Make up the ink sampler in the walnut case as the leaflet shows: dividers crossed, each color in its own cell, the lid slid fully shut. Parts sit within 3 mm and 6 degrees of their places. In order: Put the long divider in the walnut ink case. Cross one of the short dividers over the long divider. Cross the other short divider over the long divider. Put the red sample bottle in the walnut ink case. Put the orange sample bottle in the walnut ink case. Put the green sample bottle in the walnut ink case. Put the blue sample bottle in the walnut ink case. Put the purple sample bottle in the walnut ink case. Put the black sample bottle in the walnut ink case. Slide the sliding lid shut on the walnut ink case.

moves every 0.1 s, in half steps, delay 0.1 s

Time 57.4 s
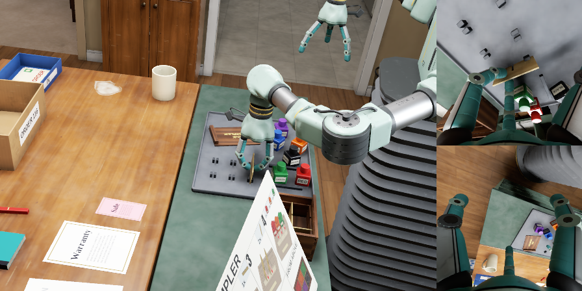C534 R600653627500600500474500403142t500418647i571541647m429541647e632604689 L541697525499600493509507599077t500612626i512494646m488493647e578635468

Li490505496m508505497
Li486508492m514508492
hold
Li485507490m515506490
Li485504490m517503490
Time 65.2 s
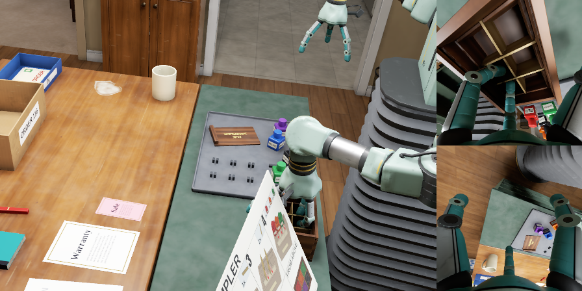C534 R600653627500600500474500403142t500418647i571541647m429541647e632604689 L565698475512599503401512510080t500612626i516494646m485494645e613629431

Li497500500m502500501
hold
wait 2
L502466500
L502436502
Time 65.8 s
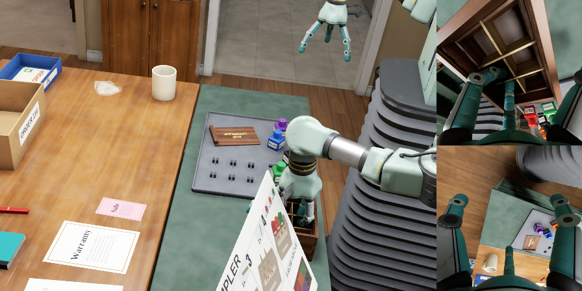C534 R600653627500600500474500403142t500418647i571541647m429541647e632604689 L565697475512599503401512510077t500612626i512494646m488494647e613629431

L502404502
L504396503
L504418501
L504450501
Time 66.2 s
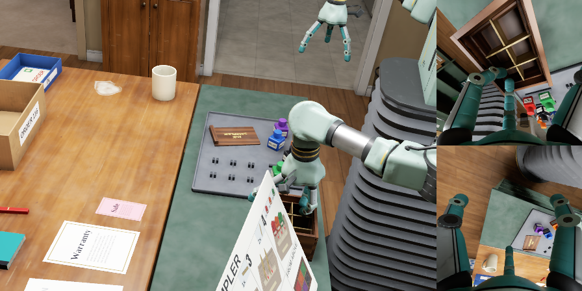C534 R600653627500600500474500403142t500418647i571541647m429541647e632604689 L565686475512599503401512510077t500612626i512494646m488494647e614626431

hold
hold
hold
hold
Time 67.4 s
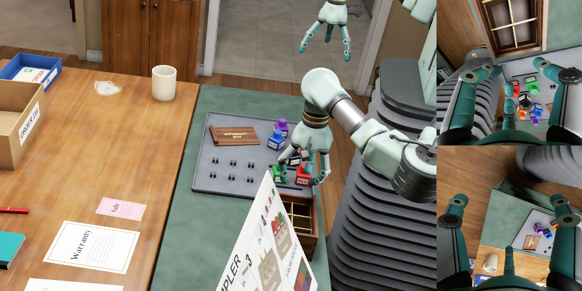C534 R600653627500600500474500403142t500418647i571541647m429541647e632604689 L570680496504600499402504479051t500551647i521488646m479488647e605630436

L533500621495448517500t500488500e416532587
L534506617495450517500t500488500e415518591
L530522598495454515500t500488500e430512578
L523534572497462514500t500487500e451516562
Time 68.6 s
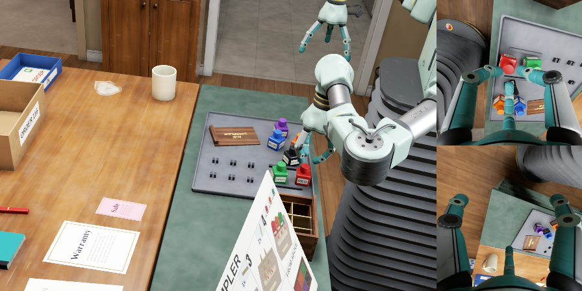C534 R600653627500600500474500403142t500418647i571541647m429541647e632604689 L576686522492599494419490442030t500524646i519489646m481489646e587638456

L500532498500514500500e505502493
L500542498500514500500e507506493
L502540498
L502526500
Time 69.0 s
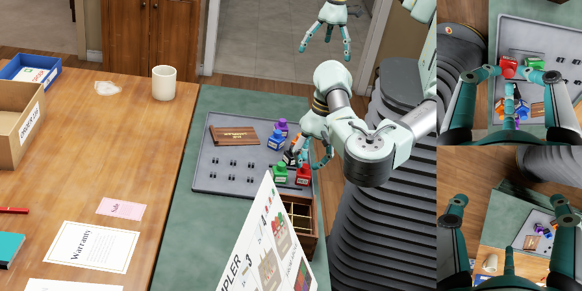C534 R600653627500600500474500403142t500418647i571541647m429541647e632604689 L576690521491599494416490447032t500525647i521488647m479488646e588638456

L502514500
hold
hold
hold
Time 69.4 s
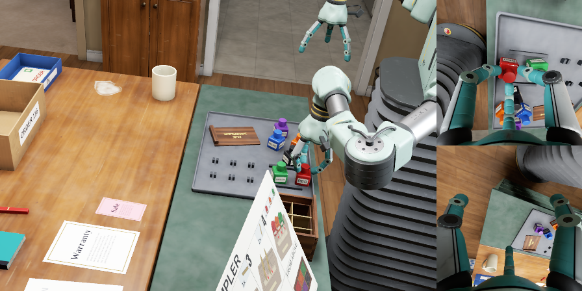C534 R600653627500600500474500403142t500418647i571541647m429541647e632604689 L576693521491599494416490447032t500525647i521488647m479488646e588640455

hold
L502496500500498500500t500495500i496503500m504502500
L502496500500496500500
L502496500500494500500t500495500i496503500m504503500
L502498500500494500500t500495500i495502500m504503500
L502498500500492500500t500495500i495502500m504503500
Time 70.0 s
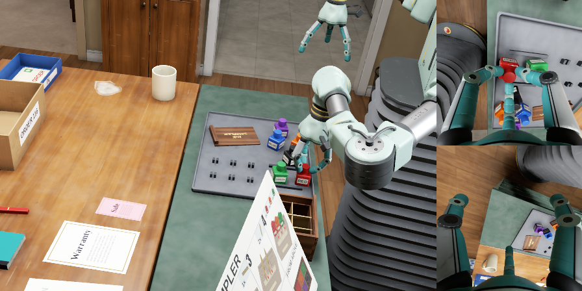C534 R600653627500600500474500403142t500418647i571541647m429541647e632604689 L576693521491599494416490446024t500520647i517490647m483490647e588640455

L502498500500492500500t500499500i499500500m502501500
L502498500500492500500t500492496i489506494m510506495
L502494500500494500500t500484492i480512487m519511488
L502474500t500481490i477513485m523513485
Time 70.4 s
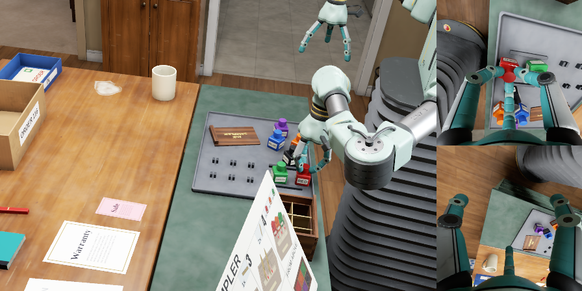C534 R600653627500600500474500403142t500418647i571541647m429541647e632604689 L576693521492599494419490443020t500518647i516491647m485491647e588640455

L502444500t500486493i481511489m518510489
L501408496500498500500
L497384485
L485386454t500484492i479512487m521512487
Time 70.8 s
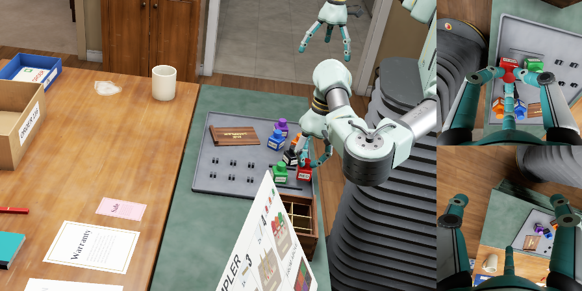C534 R600653627500600500474500403142t500418647i571541647m429541647e632604689 L576687521492599494420490441018t500516646i515491646m485491646e587637456

L473406419t500482490i477514485m523513485
L461438386500498500500t500480488i474515482m525515482
L455466367t500480489
L453484356t500481489
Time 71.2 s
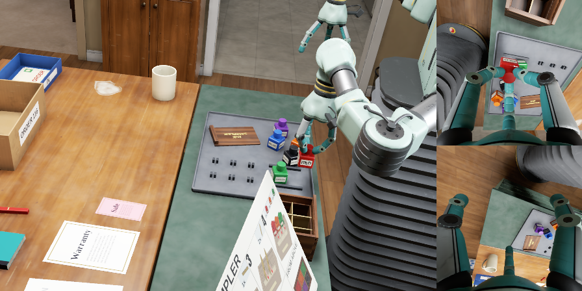C534 R600653627500600500474500403142t500418647i571541647m429541647e632604689 L572672512492599494420490441017t500516646i515492646m485491646e591626448

L449492353
L449496353
L449498353
L451498356500498502500
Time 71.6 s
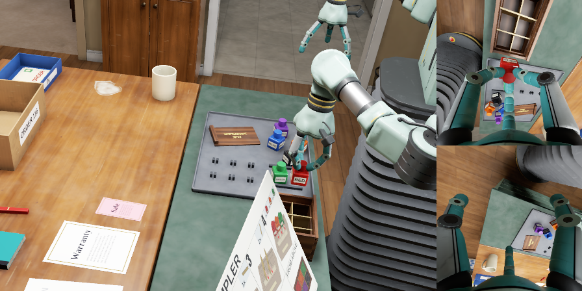C534 R600653627500600500474500403142t500418647i571541647m429541647e632604689 L564670490492600494420490440017t500516646i515491646m485491646e607621435

L454500361
L462510382
L471520409
L483520444
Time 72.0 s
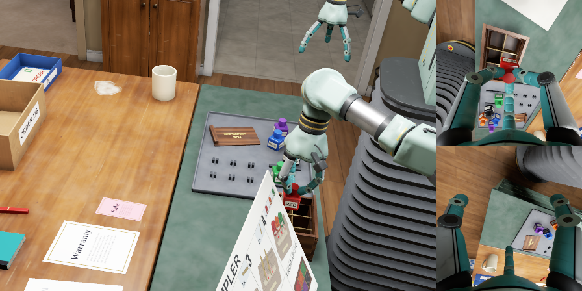C534 R600653627500600500474500403142t500418647i571541647m429541647e632604689 L556671468492600495421491440017t500516646i515491646m485491646e617619429

hold
hold
hold
hold
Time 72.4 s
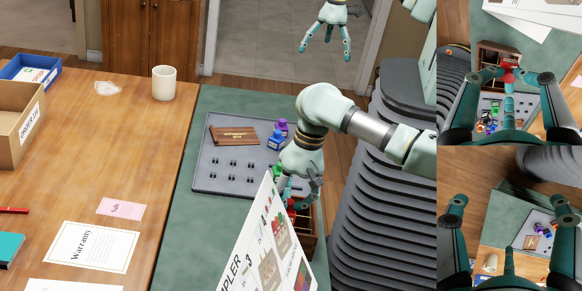C534 R600653627500600500474500403142t500418647i571541647m429541647e632604689 L554674461492600494421490440017t500516646i515491646m485491646e619619428

hold
hold
L504496503
L503496505
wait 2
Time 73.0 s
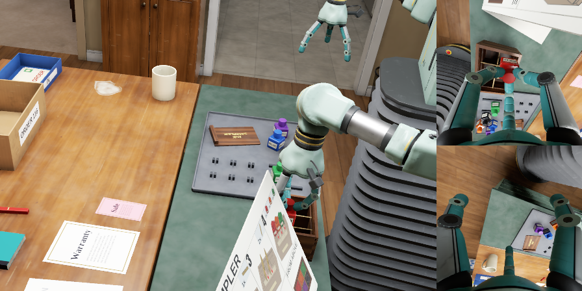C534 R600653627500600500474500403142t500418647i571541647m429541647e632604689 L554674461492599494421490440017t500516646i515491646m485491646e619619428

hold
hold
L502512498503506496500
L502528498505512493500
L505540497
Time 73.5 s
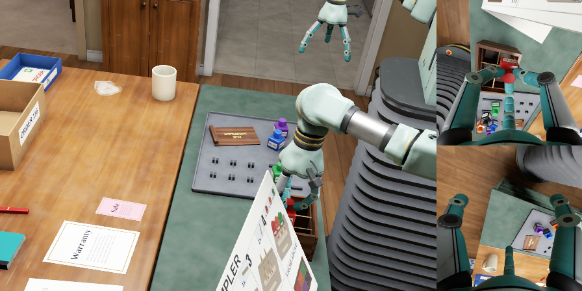C534 R600653627500600500474500403142t500418647i571541647m429541647e632604689 L554675461492600495420491441017t500516646i515491646m485491646e619619428

L502542498
L504542501
L504542501
L506542503499502504500
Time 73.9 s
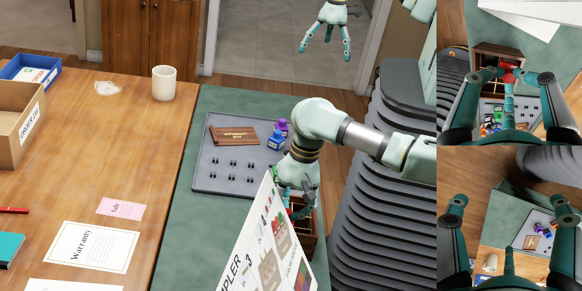C534 R600653627500600500474500403142t500418647i571541647m429541647e632604689 L554682461495600497418494444017t500516646i515491646m485491646e619620428

L506542503496500507500
L507538504494500511500
L507534504492500511500
L506522503
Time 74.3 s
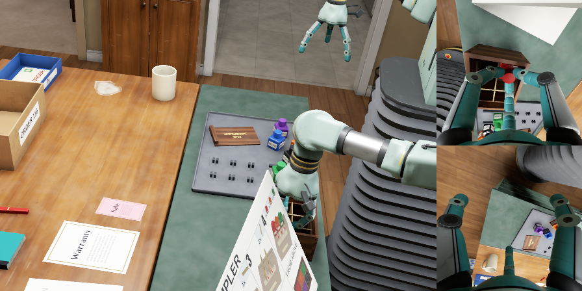C534 R600653627500600500474500403142t500418647i571541647m429541647e632604689 L554689461491600495418490444017t500516646i515491646m485491646e619621428

L504512503
hold
hold
hold
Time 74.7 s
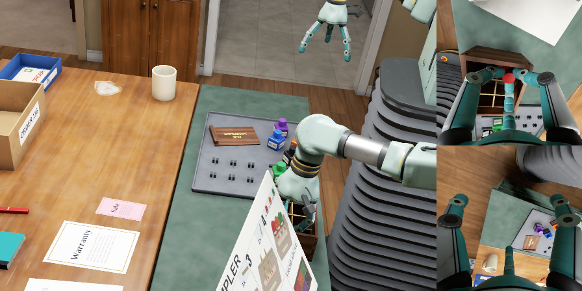C534 R600653627500600500474500403142t500418647i571541647m429541647e632604689 L554692461489599493418487444017t500516646i515491646m485491646e620622427

hold
L504496501500502500500t500490495i486508492m514508492
L504496501500504500500t500499500i499500500m501500500
L504496501498506500500t500501500i501499500m499499500
L502492502498506500500t500502500i502499500m498499500
L502474502t500502499
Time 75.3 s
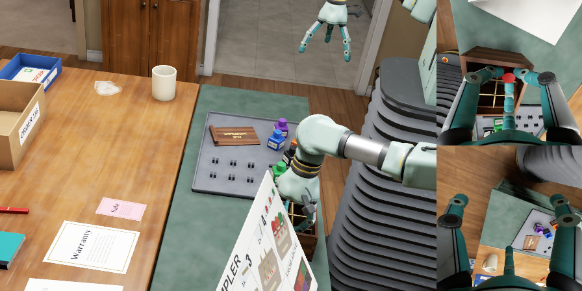C534 R600653627500600500474500403142t500418647i571541647m429541647e632604689 L555692461489599493417487446022t500518646i516490647m483490647e620621427

L503452507500504500500
L508436530500508500500
L518434563500512498500t500501501i501499500m499500500
L525448599501516496500t500501501m499499500
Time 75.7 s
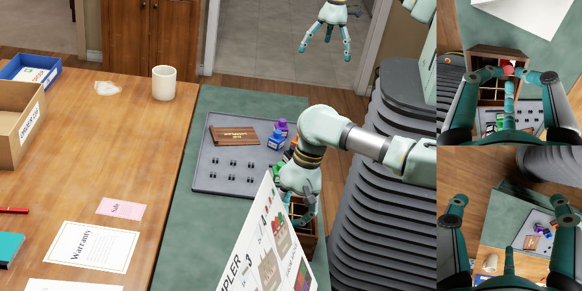C534 R600653627500600500474500403142t500418647i571541647m429541647e632604689 L555685463489599493415487449023t500519646i517490647m483490646e620621427

L531468622501520496500t500501501
L535482635499522496500t500501500i501500500
L538490640499524494500
L537494642501524494500e413524560
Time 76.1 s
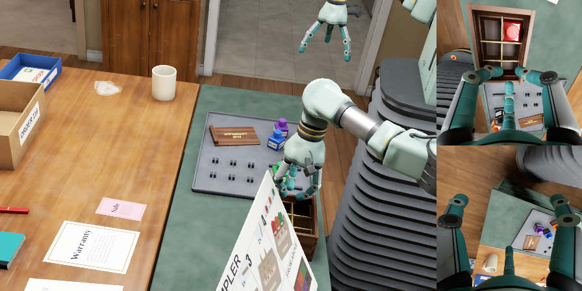C534 R600653627500600500474500403142t500418647i571541647m429541647e632604689 L559680481490599494410489458026t500521646i518489647m482489646e613623431

L537494642501524494500
L537494642501524494500
L537494642501524494500
L537494642501524494500
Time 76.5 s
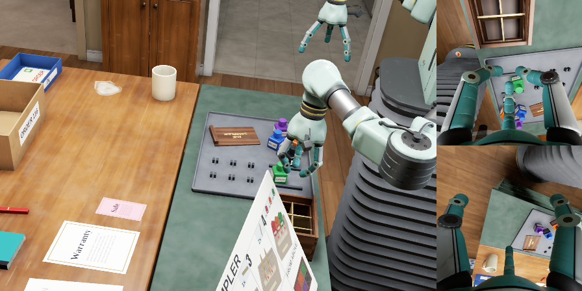C534 R600653627500600500474500403142t500418647i571541647m429541647e632604689 L565680503493600495405492470026t500521646i519489647m482489647e600626440

L537494644503524494500
L539494644503524494500
L539494644503524494500
L539496642503524494500
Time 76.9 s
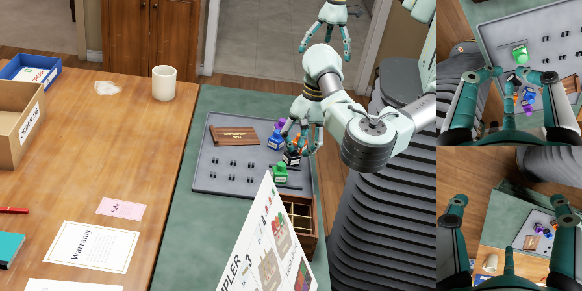C534 R600653627500600500474500403142t500418647i571541647m429541647e632604689 L570679525495600497402495482026t500521646i519489647m482489647e585630456

L537496642503524494500
L536502638503522494500
L534508629503522494500
L529524603503518494500
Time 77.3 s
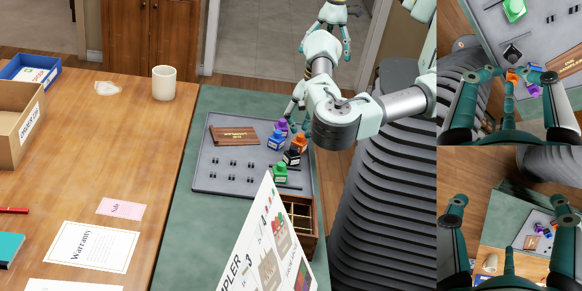C534 R600653627500600500474500403142t500418647i571541647m429541647e632604689 L575679547498600499400498495026t500521646i519489647m482489647e574632476

L522536574503516496500
L514534542
hold
hold
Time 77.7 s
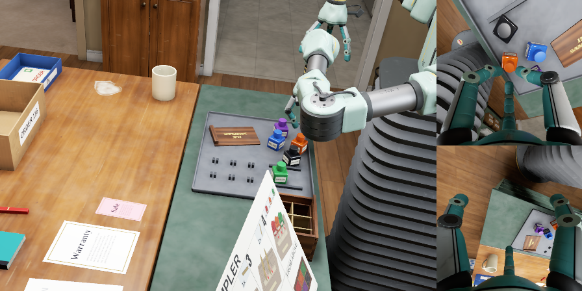C534 R600653627500600500474500403142t500418647i571541647m429541647e632604689 L578684559500600500400500503026t500521646i519489647m482489647e570636490

hold
hold
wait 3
L501498496
L501498494
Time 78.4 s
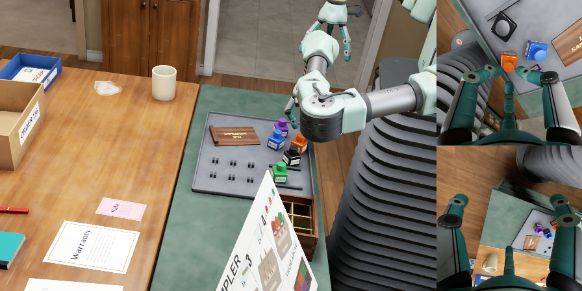C534 R600653627500600500474500403142t500418647i571541647m429541647e632604689 L578685559500600500400500503026t500521646i519489647m482489647e570637491

hold
hold
hold
hold
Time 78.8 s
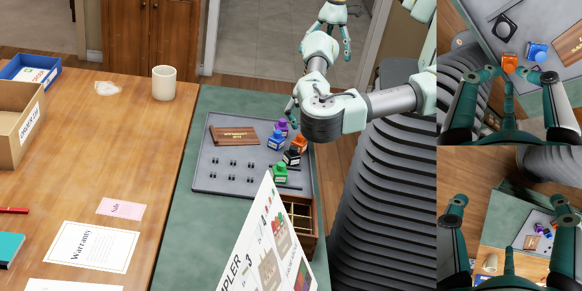C534 R600653627500600500474500403142t500418647i571541647m429541647e632604689 L578685559500600500400500503026t500521646i519489647m482489647e570637490

L500516498500496500500t500503500i503498500m497499500
L501532496500490500500
L501542496
L501540496t500501500m499499500
L500528498
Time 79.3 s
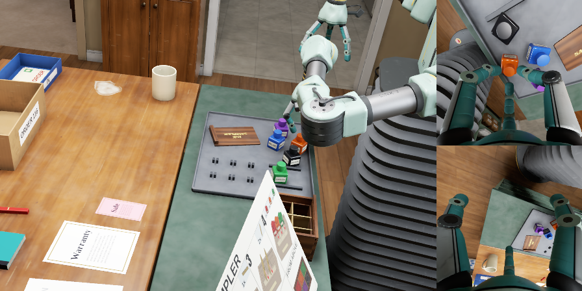C534 R600653627500600500474500403142t500418647i571541647m429541647e632604689 L578689559500600500400500500032t500524646i521488647m479488647e571640489

hold
hold
hold
L502498498
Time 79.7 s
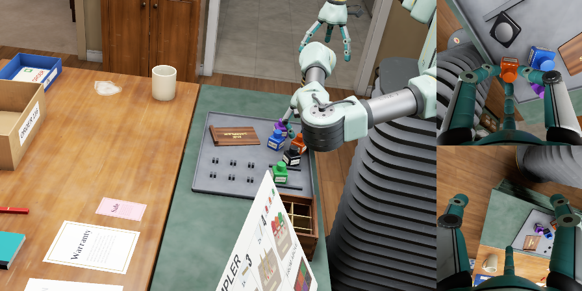C534 R600653627500600500474500403142t500418647i571541647m429541647e632604689 L578693558500600500400500499033t500524646i521488647m479488647e572642489

hold
Lt500496500i496502500m503502500
L502498498500502500500i496503500m504503500
Lt500495500i496503500m504503500
L502498500500506500500t500495500i495503500m504503500
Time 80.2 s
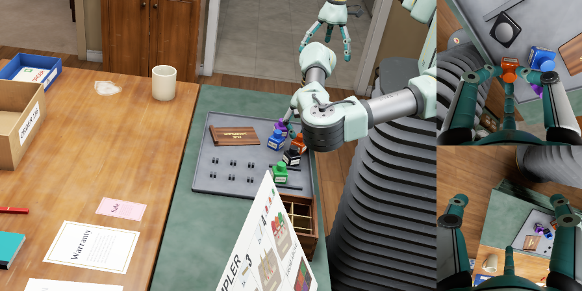C534 R600653627500600500474500403142t500418647i571541647m429541647e632604689 L578693558500600500400500499026t500521646i518490647m482490647e572642489

L502496500500506500500t500495500i495502500m505502500
L502496500500508500500t500498500i495502500m501500500
L502498498500506500500t500496498i494503497m506503497
L502498498500506500500t500488494i485509491m516510491
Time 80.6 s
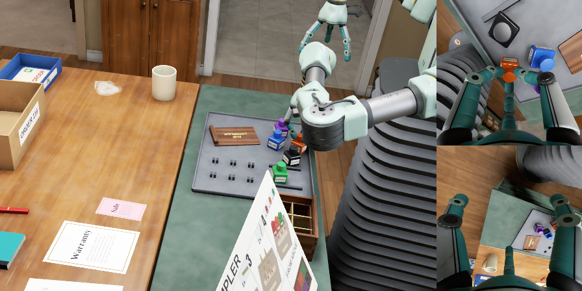C534 R600653627500600500474500403142t500418647i571541647m429541647e632604689 L578693558500600500400500502021t500518647i515491648m483490647e572642489

L502494498500506500500t500481489i477514483m525515483
L502474498500506500500t500479488i475515482m527515481
L502450498t500480489i475514483m526515482
L500418498500510500500
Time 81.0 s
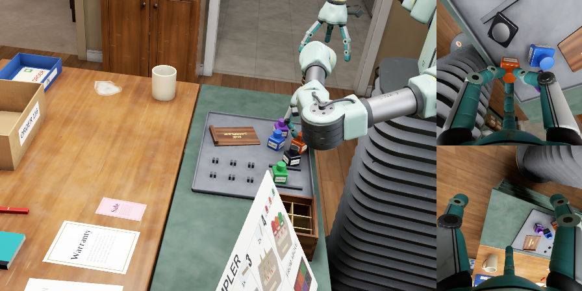C534 R600653627500600500474500403142t500418647i571541647m429541647e632604689 L578691558500600500400500506017t500516646i514493646m485491646e572641489

L500394492500520500500
L492388466500530500500
L486400434500536500500
L477430400500538500500
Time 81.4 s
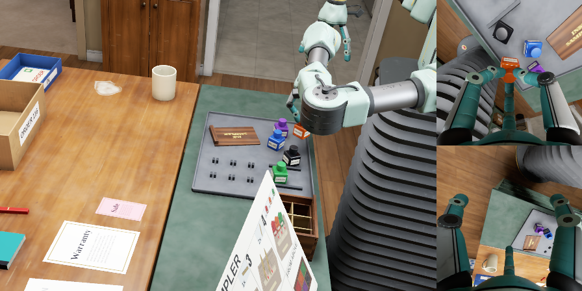C534 R600653627500600500474500403142t500418647i571541647m429541647e632604689 L577676556500600500401500516017t500516646i514492646m485491646e569631489

L471460378500540500500e542462380
L467482365500542500500e556474368
L466492363500542500500
L466496361500542500500
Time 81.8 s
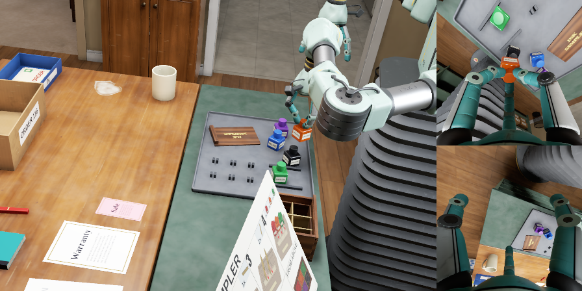C534 R600653627500600500474500403142t500418647i571541647m429541647e632604689 L573670538500600500407500537017t500516646i514492646m485491646e575623472

L466496361500542500500
L466496361500542500500
L466496361500542500500
L466496361500542500500
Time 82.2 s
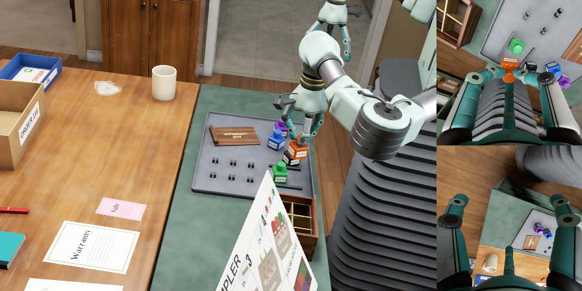C534 R600653627500600500474500403142t500418647i571541647m429541647e632604689 L567670517500600500418500557017t500516646i514492646m485491646e587619452

L466496361500542500500
L468498361500542500500
L468498361500542502500
L467498365498542502500
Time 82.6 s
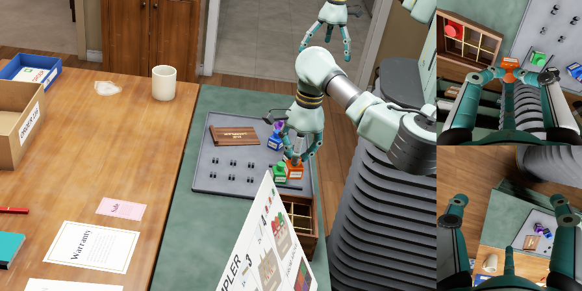C534 R600653627500600500474500403142t500418647i571541647m429541647e632604689 L561670495501600501432500573017t500516646i514493646m485491646e601617439

L468502371498540502500
L474512393498534500500
L481520419500528500500i475513483m525516482
L492518449500518500500
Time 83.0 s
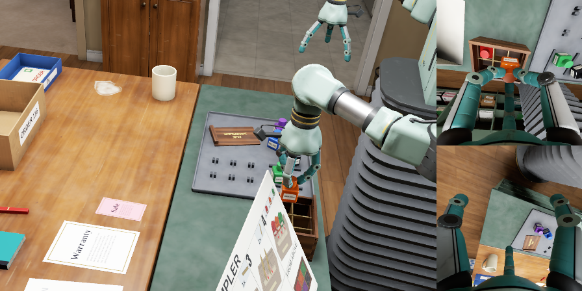C534 R600653627500600500474500403142t500418647i571541647m429541647e632604689 L556671476501600500448500586017t500516646i514492646m485491646e611616432

L497510475
hold
L502498498498502502500
hold
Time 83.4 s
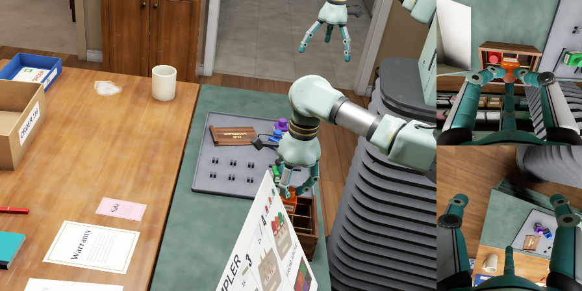C534 R600653627500600500474500403142t500418647i571541647m429541647e632604689 L555673471501600500453500588017t500516646i514492646m484492646e613616431

hold
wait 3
L503496505
L503496507
hold
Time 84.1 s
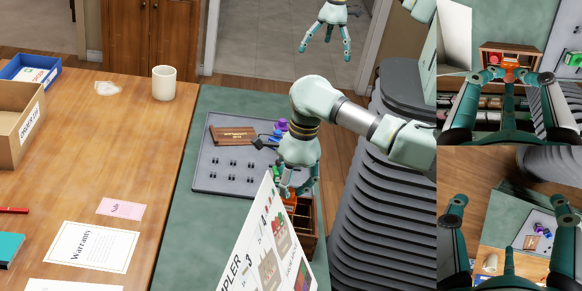C534 R600653627500600500474500403142t500418647i571541647m429541647e632604689 L555674471500600499454501589017t500516646i514492646m484492646e613616430

hold
hold
L502496500502500500500
hold
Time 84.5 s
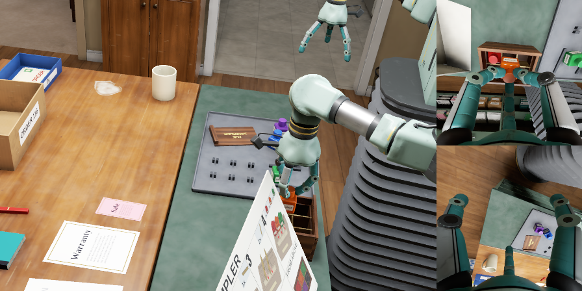C534 R600653627500600500474500403142t500418647i571541647m429541647e632604689 L555674472500600499454501589017t500516646i514492646m484492646e613616431

hold
L502512500500496498500
L500530500498494498500
L500542500
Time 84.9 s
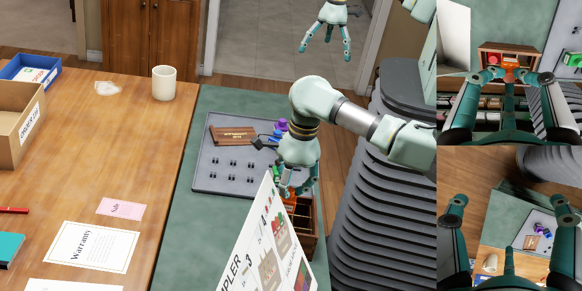C534 R600653627500600500474500403142t500418647i571541647m429541647e632604689 L555674471500600500453500588017t500516646i514492646m484492646e613617431

L500544500
L502542500500498500500
L504542503
L504542501502500502500
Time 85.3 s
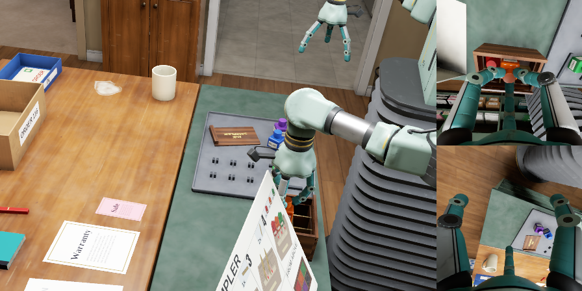C534 R600653627500600500474500403142t500418647i571541647m429541647e632604689 L555682471501600500451501587017t500516646i514492646m484492646e612618431

L506540501501500506500
L506540501500500508500
L506538501500500508500
L504526501501500506500
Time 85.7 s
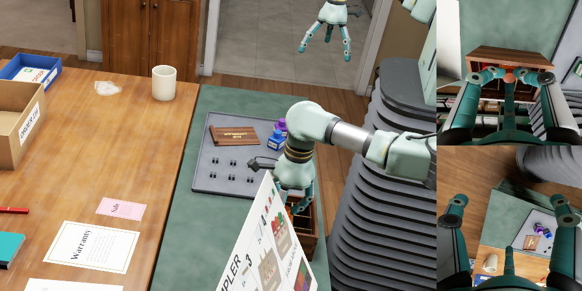C534 R600653627500600500474500403142t500418647i571541647m429541647e632604689 L555689471499600500451499587017t500516646i514492646m484492646e613620431

L504514501
hold
hold
hold
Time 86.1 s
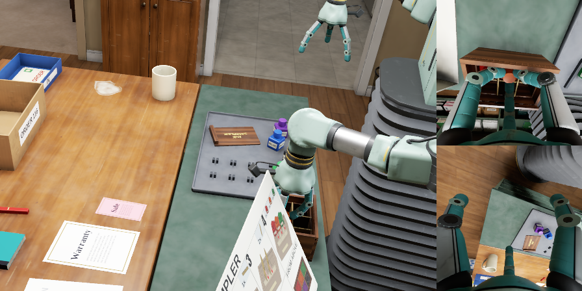C534 R600653627500600500474500403142t500418647i571541647m429541647e632604689 L555692471497600500451498587017t500516646i514492646m484492646e614621430

hold
L502496500500498500500t500490495i487507493m514509492
L502496500500496500500t500501500i499500500m501500500
L502496500500494500500t500501500i501499500m499499500
L502492502500494500500t500502500i502499500m498499500
L502476502
